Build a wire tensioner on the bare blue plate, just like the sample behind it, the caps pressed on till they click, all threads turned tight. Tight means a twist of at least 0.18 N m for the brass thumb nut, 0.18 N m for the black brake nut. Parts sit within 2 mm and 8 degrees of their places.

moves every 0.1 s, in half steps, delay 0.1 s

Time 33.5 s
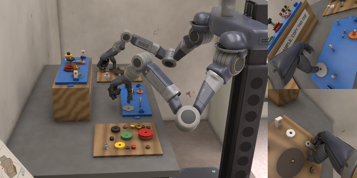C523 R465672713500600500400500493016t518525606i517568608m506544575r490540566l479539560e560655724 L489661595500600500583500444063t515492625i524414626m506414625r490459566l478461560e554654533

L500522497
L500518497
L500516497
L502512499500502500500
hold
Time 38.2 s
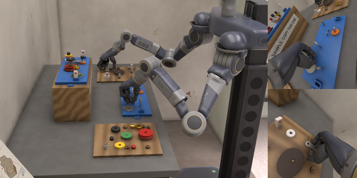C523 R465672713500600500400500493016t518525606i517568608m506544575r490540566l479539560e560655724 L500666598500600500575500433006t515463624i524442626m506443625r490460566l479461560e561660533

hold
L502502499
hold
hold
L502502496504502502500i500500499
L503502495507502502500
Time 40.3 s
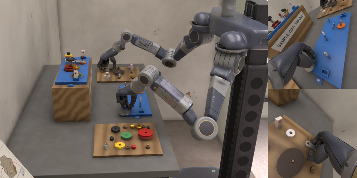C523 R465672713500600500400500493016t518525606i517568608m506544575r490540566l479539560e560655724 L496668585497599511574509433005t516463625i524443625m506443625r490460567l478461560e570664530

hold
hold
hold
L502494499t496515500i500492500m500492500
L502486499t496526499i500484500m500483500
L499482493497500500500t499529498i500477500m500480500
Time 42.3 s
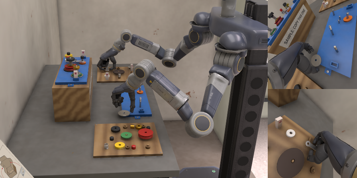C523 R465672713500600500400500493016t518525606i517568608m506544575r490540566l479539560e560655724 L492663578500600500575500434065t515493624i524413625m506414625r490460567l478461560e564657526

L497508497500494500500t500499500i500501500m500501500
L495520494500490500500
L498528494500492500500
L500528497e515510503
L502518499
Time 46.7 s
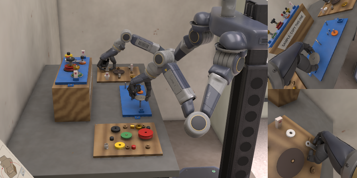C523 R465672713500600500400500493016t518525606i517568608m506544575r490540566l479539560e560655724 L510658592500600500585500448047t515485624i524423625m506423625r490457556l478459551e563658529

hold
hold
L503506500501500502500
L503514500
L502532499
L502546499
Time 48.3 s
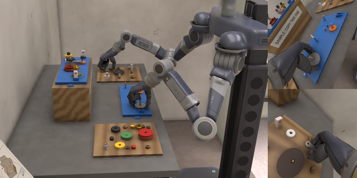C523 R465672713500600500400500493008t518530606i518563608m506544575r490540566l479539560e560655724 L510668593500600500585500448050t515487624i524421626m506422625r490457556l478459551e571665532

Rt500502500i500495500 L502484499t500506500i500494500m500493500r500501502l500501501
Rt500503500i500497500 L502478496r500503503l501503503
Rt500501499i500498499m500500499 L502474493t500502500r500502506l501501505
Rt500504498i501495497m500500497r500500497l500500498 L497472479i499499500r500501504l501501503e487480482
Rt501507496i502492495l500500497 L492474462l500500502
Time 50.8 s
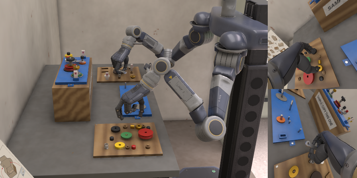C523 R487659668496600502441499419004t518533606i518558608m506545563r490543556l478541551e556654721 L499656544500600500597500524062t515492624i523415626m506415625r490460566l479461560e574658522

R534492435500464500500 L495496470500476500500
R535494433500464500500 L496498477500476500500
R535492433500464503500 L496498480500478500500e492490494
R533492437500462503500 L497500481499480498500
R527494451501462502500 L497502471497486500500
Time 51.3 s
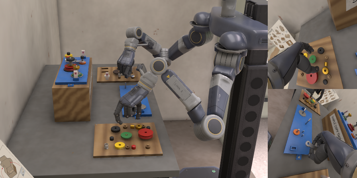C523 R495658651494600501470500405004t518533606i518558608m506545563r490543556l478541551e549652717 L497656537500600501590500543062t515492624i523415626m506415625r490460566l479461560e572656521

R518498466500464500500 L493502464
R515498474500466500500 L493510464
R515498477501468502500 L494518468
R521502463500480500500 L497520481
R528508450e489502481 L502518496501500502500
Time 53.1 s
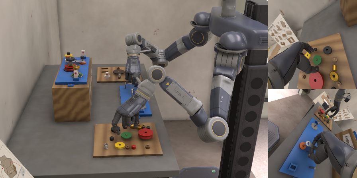C523 R505662633493600500506500400004t518533606i518558608m506545563r490543556l478541551e542652710 L495661528500600500587500548062t515492624i523415626m506415625r490460566l479461560e576658521

R503508500484496506500 L501516502499500498500
R503508500488498505500 L503522500t500499500i500499500m500501500
R501506502 L501524502t500494500i500502500m500502500r500500499l500500499
R501506502 L501524502t500499500m500501500r500501500l500499500
R501504502 L503518500t500495500m500503500r500500499
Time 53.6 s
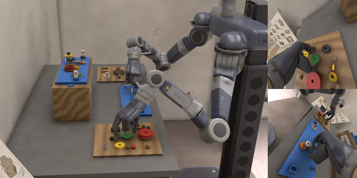C523 R505664632490599492508493401004t518533606i518558608m506545563r490543556l478541551e547656710 L495666528500600500588500548053t515486624i523418626m506418625r490460566l479461559e578661523

L501510502t500501500m500501500r500500501l500500501
R500500500 L501502502
R502500499 Lm500499500
R503500497
R504502499 Lt500501500
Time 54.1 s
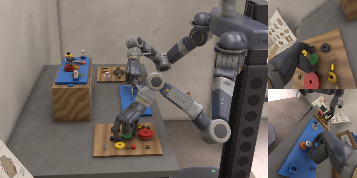C523 R504665632490599492508493401004t518533606i518558608m506545563r490543556l478541551e547657710 L495668528500600500587500548052t515486624i523419626m506420625r490460566l479461560e579662524

R504502502
R503504503
R501506502 Li501499499
R501512502
R501518502
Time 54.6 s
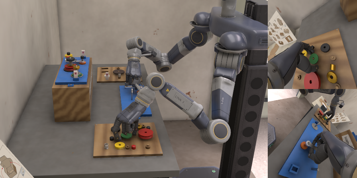C523 R505666632490599492508493401004t518533606i518559608m506545563r490543556l478541551e548657710 L495668528500600500587500548053t515487624i524419625m506419625r490460567l479461560e579662524

R501520502499500496500
R501520502501500492500 Li499500501
R501516502501500492500
R501508502501500492500
Li500501500
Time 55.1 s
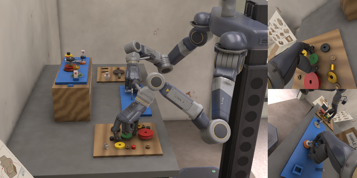C523 R505672632495600492507492401004t518533606i518559608m506545563r490543556l478541551e549659709 L495668528500600500588500548053t515487624i524419626m506419625r490460567l479461560e579662524

R500500500
Rt499507497i502490495
hold
hold
hold
R501498502t500504498i501495497 Lt500495500i500505500m500505500
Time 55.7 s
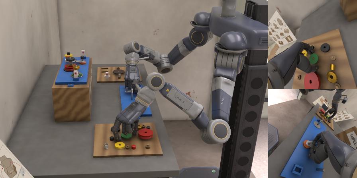C523 R505672632497600493507493401004t518533606i519558608m506545563r490543556l478541551e549659709 L495668528500600500587500548053t515487624i524419625m506419625r490460567l479461560e579662524

R501496502t500500499i500499500
Rt500498500i500501500 Lt500495500i500505500m500505500
Rt500497500i500502500 Lt500496500i500505500m500505500
R503488500t500496501i500503499 Lt500496500i500505500m500505500
R500478503t499492500i499509499m500499503r500499502l500499501 Lt500496500i500505500m500505500
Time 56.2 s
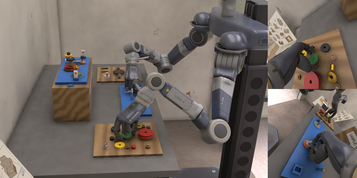C523 R505671632497600493507493401008t518530606i518561609m506545563r490543556l478541551e549659709 L495668528500600500587500548041t515482625i524426626m506426625r490460567l479461560e579662524

R497468515t497486501i498516499m500500506r500496504l501498505 Lt500501500i500506500m500500499
R493462532t497491500i498515500m500500506r500499505 Lt500496499i500502499m500501499r500500499l500500499
R488466547500506500500t498493500m500500506r500499503 Lt500490498i499503499m500503499r500500497l500500498
R484478555500512500500i499503500m500499505r500501504l500500502e509486526 L503498500t501485497i499505499m500506499l501500497
R488488547500520497500t501498500m500499504l500500502 L503488500i499506499r500500497
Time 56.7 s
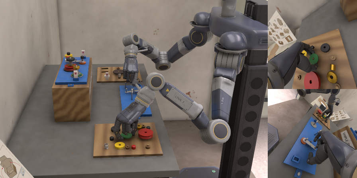C523 R502663640496600493504493400030t515517607i516579608m506544571r490541561l479539556e547655712 L495668528500600500588500548038t515480624i524428625m506428625r490460565l478461559e579662524

R490492535502530496500r500501503 L503476503i499507499m500507498r500500497l501499497
R490492540503534497500r500500502l500500502 L506462519r500500497e479480484
R485492557502534499500 L510456536500502500500r500500497l500500498e473478486
R481492571502532499500r500499501l500500502 L513464552500510500500r500500497l500500498e476484497
R478490576503532497500r500499501 L515474561500518500500e483492501
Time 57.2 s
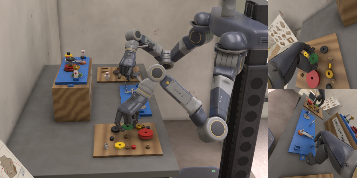C523 R499661652497600494478494403030t516516607i516579608m506543574r490541565l478539558e553656718 L496661531500600500588500548037t515480624i523428625m506428625r490460561l479460555e576659521

R477490578503534497500l501500501 L518484561500526500500r500499498l500499498
R477490578502534499500 L516488562500534500500
R478488576502532499500 L519486578502536499500
R478490576503532497500 L525484594502536499500r499499498l500499498
R478490576503534497500e514486522 L527482603500536500500e469492510
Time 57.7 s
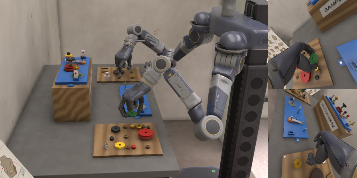C523 R491658675498600497446496416030t516516607i516579608m506543574r490540566l479539560e559655723 L501656553500600500598500520037t515480624i523428625m506428625r490459558l479459552e572658523

R478490573502534499500 L527482603500536500500e462488511
R482492560502532499500 L526484599500536500500r500498499e459488517
R487494543504532499500 L524486590503536500500e460488518
R490494535504530499500 L518488571503536500500
R492496531502526499500 L516492552502532499500
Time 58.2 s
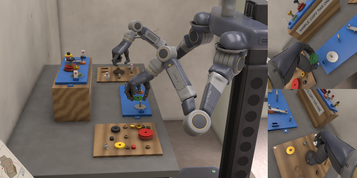C523 R486656692499600499422499437030t516516607i516579608m506543574r490540566l479539560e562652728 L507652579500600499599500485037t515480624i523428625m506428625r490457556l478458551e562655527

R490502540 L514498551500522500500
R487508550500504500500 L514504554
R490518537 L511516541503502500500
R496526517 L508526522
R501518502 L506520508
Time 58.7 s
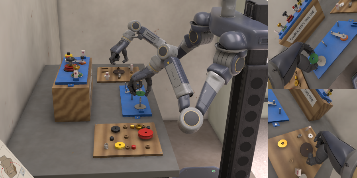C523 R483658702500600499417500444030t516516607i516579608m506543574r490540566l479539560e564652729 L510653592500600500596500472037t515480624i523428625m506428625r490457556l478458551e556655532

L503506500
hold
hold
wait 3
R502498496 L502498496
hold
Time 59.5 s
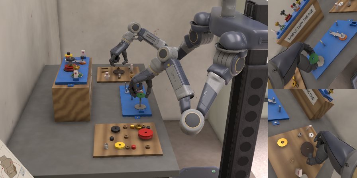C523 R483661703500600500417500444030t516516607i516579608m506543574r490540566l479539560e565654728 L510656593500600500596500472037t515480624i523428625m506428625r490457556l478458551e558657532

R502498499
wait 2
Rt500499501i500501502m500500501
Rt501496508i501506510m499501512
Rt502487515i502516516m498510532
Rt498479514i505522512m499539545
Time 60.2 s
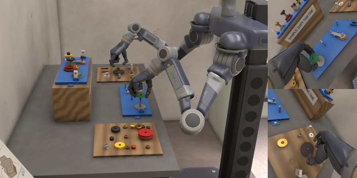C523 R483661702500600500417500444033t516514610i516581612m506543578r490540566l479539560e565654728 L510656593500600500596500472037t515480624i523428625m506429625r490457556l478458551e558657532

Rt498479507i506515505m501559535
Rt499487501i506505501m502543516
Rt500495500i503503500m501524502
Rt500497500m500510500
hold
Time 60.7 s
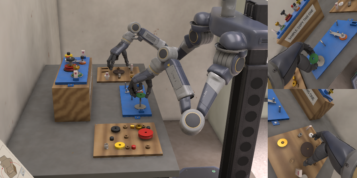C523 R483661702500600500417500444096t516489623i523605624m506602625r490540566l479539560e565654728 L510656593500600500596500472037t515480624i523428625m506428625r490457556l478458551e558657532

hold
R502502499501502502500t499509501i500492501m500495500
R502504499501506502500t499510502i500487501m500489500
R502504499500506500500t500509501i500494500m500489500
R502504499500506500500t500506500i500496500m500496500
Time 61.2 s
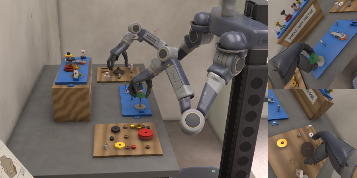C523 R483661702500600500415500447085t515496624i523595626m506598625r490540566l479539560e565654728 L510656593500600500596500472037t515480624i523428625m506428625r490457556l478458551e558657532

R502504499500506500500t500501500i500499500
R503506500500506500500t500506501i500495501m500497500r500500499l500500499
R503510500501506502500t500503500i500499500m500499500r500500501
R502514499t500507500i500498500m500497500r500500499l500500499
R502522499500502500500t500510500i500497500m500496500r500500497l500500497
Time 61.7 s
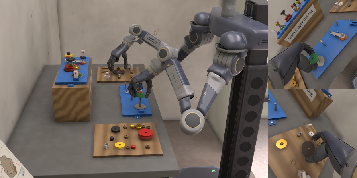C523 R483664703499600500413500451074t515504625i523592626m506594626r490540566l479539559e567656727 L510656593500600500596500472037t515480624i523428625m506429625r490457556l478458551e558657532

R502526499t500496500i500501500m500499500r500500501l500500501
R502516499r500500502e507502499
Rl500500502
R503498500
hold
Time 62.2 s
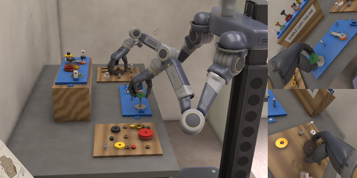C523 R483668702500600500412500452077t515501625i523592626m506592626r490540566l479539560e569658726 L510656593500600500596500472037t515480624i523428625m506428625r490457556l478458551e558657532

hold
L502496499498506501500
L502492499498512501500i500506499m499508498
L503490500500518500500
L503492500500522500500
L502502499500518500500
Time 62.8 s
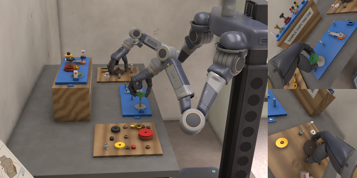C523 R483668703500600500412500452077t515501625i523592626m506592626r490540566l479539560e569658725 L510654593500600500593500464036t515480624i524428625m506429625r490457556l478458551e558656531

L502512499500510500500
hold
L502502499
hold
hold
L502506499502500499500e503500495
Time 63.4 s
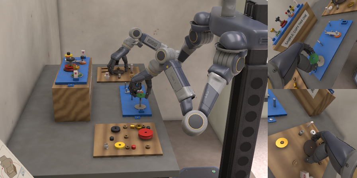C523 R483668703500600500412500452077t515501625i523592626m506592626r490540566l479539560e569658726 L510656593500600500590500456036t515480624i524428625m506429625r490457556l478458551e560657531

L502510499
L502510499
L501508502
L500504500
L500502497
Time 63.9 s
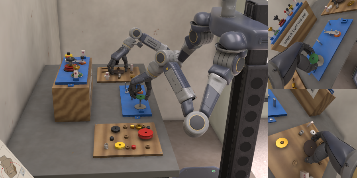C523 R483668702500600500412500452077t515501625i523592626m506592626r490540566l479539560e569658726 L510658593500600500590500456036t515480624i524428625m506429625r490457556l478458551e562658530

L502500496t500493499i499505499
L505500496i500505499m501502500
L504500499t500496500
L501502502t500496500i500503500m500503501
Li500503500m500503500
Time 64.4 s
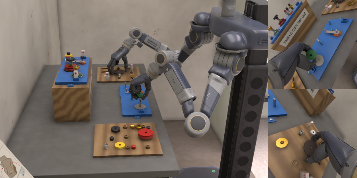C523 R483668702500600500412500452077t515501625i523592626m506592626r490540566l479539560e569658726 L510658592500600500590500456013t516465622i523438624m506438623r490457556l478458551e563659530

Lt500496499i500503500m500504500
Lt500495499i500503500m500504500
Li499503500m500503500
hold
L500500500499500496500t500498500i500501500
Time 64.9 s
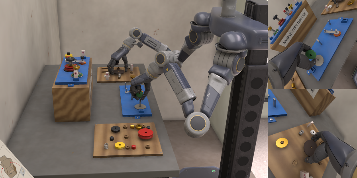C523 R483668702500600500412500452077t515501625i523592626m506592626r490540566l479539560e569658726 L510659593500600500590500456005t516462622i523442624m506443623r490457556l478458551e563659530

L499500498497500487500t500499500
L497500500495500478500t500500501m500500501r500500501l500500501
L496500501494500471500i500500501e455456496
L497500503493500470500t500501501i500499501m500499501r500501502l501501502e454444489
L497498500494500471500i500500501m500500501r500501502l501501502e458444488
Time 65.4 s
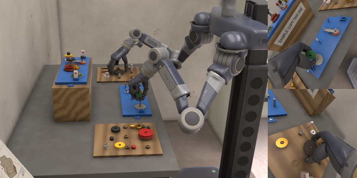C523 R483668703500600500412500452077t515501625i523592626m506592626r490540566l479539560e569658726 L510659593516599497588484456005t516463623i523443624m506443624r490457556l478458551e556653530

L500498500496500477500t500499500i500501500m500501500r500501503l501501502e471458493
L500498500498500488500
Lt500498500i500502500m500502500l500500501
Lm500501500l500500501
L502498499500500500500m500501500
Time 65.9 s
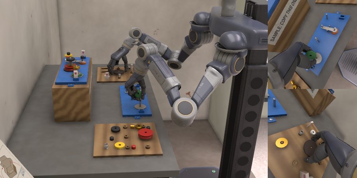C523 R483668703500600500412500452077t515501625i523592626m506592626r490540566l479539560e569658725 L510659593532594493584468457005t516464624i523444625m506444625r490458560l479460554e549644529

L502498499499500496500t500497499i500502499m500501499e493488498
L500498500498500494500e489476493
L500498500496500493500m500501500e488476495
L500496500496500493500i500501500e487476498
L500496500496500493500e487476498
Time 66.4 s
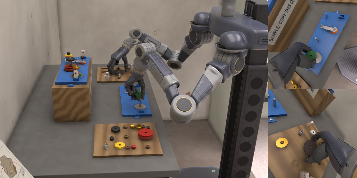C523 R483668702500600500412500452077t515501625i523592626m506592626r490540566l479539560e569658725 L510658593536593491583464458002t515463624i523445625m506446624r490458560l478460555e547640528

L500496500496500493500e487476498
L502496499496500493500e489476496
L502494499498500494500e490474495
L503486500e492476496
L502480499e493476495
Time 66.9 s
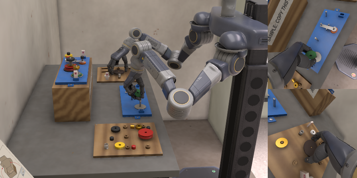C523 R483668703500600500412500452077t515501625i523592626m506592626r490540566l479539560e569658725 L510657593543590488580456459001t516461623i523445625m506446624r490458560l478460555e544634527

L499482496500502500500e495474491
L496490493500506500500e498478491
L491498487500510500500e502482487
L487502482500512500500e505482485
L489504481500512500500e505484488
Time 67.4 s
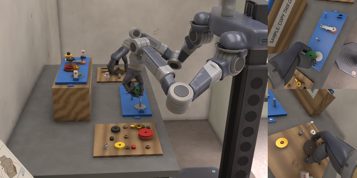C523 R483668703500600500412500452077t515501625i523592626m506592626r490540566l479539560e569658726 L508654591542590486578456456000t516461623i523446625m506446624r490458560l478460555e543627524

L487504482501512502500e505488490
L486504480501512502500
L486504480500514500500
L489504483500514500500
L490504485500512500500
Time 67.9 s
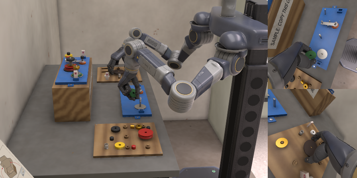C523 R483668702500600500412500452077t515501625i523592626m506592626r490540566l479539560e569658725 L504656586540590481572456446000t515461623i523446625m506446624r490458560l478460555e545625522

L490508485500512500500
L491512487500510500500
L490516485
L490522485
L491528487
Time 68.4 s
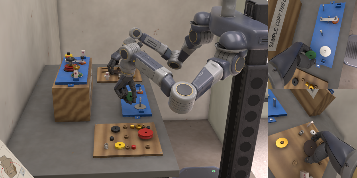C523 R483668702500600500412500452077t515501625i523592626m506592626r490540566l479539560e569658725 L501659582539589477567456440000t515461623i523446625m506446624r490458560l478460555e545626521

L492530488
L494528490
L495522491500500503500
hold
L502502499
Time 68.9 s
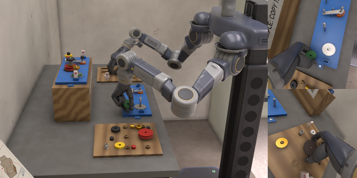C523 R483668702500600500412500452077t515501625i523592626m506592626r490540566l479539560e569658725 L498666579539589477567456440000t515461623i523446625m506446624r490458560l478460555e547630521

hold
hold
L503500497505502509500r500500501e515504487
L506500498511502519500t500502500i500498500m500498500r500500502l500500501
L507500496515500527500t500505501i500495501m500495501r500500503l501501504
L507500496516500528500t500506501i500493501m500493501r500499503
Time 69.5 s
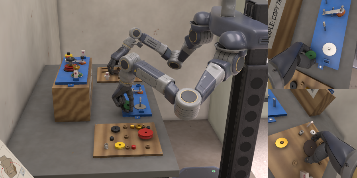C523 R483668703500600500412500452077t515501625i523592626m506592626r490540566l479539560e569658725 L498667579531593481569464438001t515461623i523445625m506445624r490458561l478460555e551632518

L507500496515500530500r500500502l501501503
L506500498513500528500r500500502l500500502
L504500499509500516500r500501501l500500501
Lr500501501
hold
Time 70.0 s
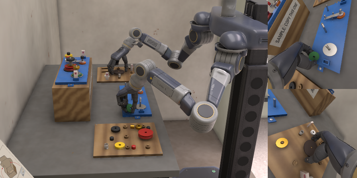C523 R483668702500600500412500452077t515501625i523592626m506592626r490540566l479539560e569658725 L498667579508599493575489435013t515467624i523439626m506439625r490458565l479461559e564642514

Lr500501501
hold
hold
L502500499508500509500t499509500i500492500m500492500
L500500500514500517500t499517500i500483500m500483500
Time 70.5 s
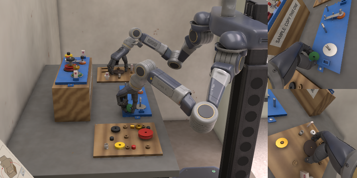C523 R483668702500600500412500452077t515501625i523592626m506592626r490540566l479539560e569658725 L498667579508599493575489435014t516467624i523439626m506439625r490460566l479461559e564642514

L498498504510500512500t500518500i501482500m500483500
L495498507504500505500
L492500509i500496500
L491500508
L494498505
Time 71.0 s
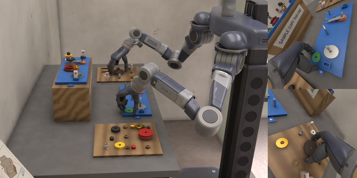C523 R483668702500600500412500452077t515501625i523592626m506592626r490540566l479539560e569658725 L496668580500600500575500434052t515486624i524419626m506420625r490460566l479461559e568646514

L498498504
L501498502
hold
hold
L507492505t500494501i500504500m500505500e496492495
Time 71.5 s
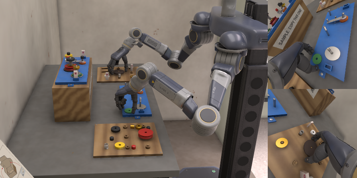C523 R483668702500600500412500452077t515501625i523592626m506592626r490540566l479539560e569658725 L495667581500600500575500434053t515487624i524419626m506420625r490460566l479461559e567646515

L512488508t500487501i500512500m500512500
L511490507500504500500t500487500i500513500m500512500
L505496503500506500500t500497499i500503499m500502499
L505498503500506500500t500495499i500503499m500503499r500500498l500500498
L507498505500508500500t500500499i500502500m500501500r499500500l500501500
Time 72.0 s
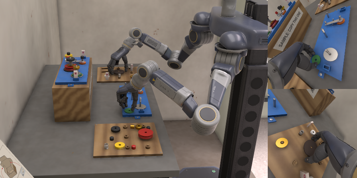C523 R483668702500600500412500452077t515501625i523592626m506592626r490540566l479539560e569658725 L497666583500600500574500433029t515475625i524431626m506431625r490460566l479461559e566644514

L508498506500508500500t500496500i500505500m500504500r500500499l500500499
L510500505500506500500t500498500m500502500r500499498l500499498
L511500507500506500500t500497500r500500497l501499498
L508500506500506500500t499500500r500500502l500500502
L508500506500508500500t500497500i500502500m500502500r500500501l500500501
